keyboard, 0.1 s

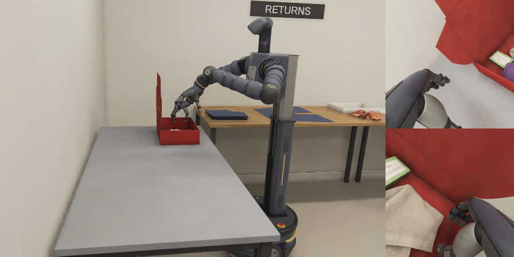R -63 505 2126, 0 99 11, -100 0 -3, 50, tips 15 15 124, 21 80 125, 4 81 125, -13 81 122, -28 83 109. L -10 354 1735, 0 100 0, 99 0 -15, 96, tips 15 12 123, 21 -104 125, 4 -106 126, -13 -107 122, -28 -102 103. Base. Camera 586, 1 25 97, 100 -3 0

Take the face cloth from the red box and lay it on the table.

R> f5 z2
